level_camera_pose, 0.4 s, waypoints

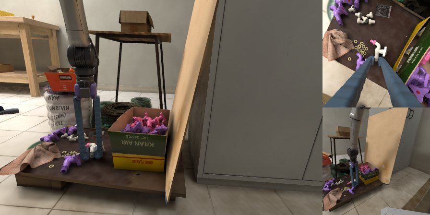R -287 426 680, 1 100 0, 96 -1 29, 22. Camera 560, 1 29 96, 100 -4 0
R428607420501600500596499529022

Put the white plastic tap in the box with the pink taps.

R428569420501600499597500524013
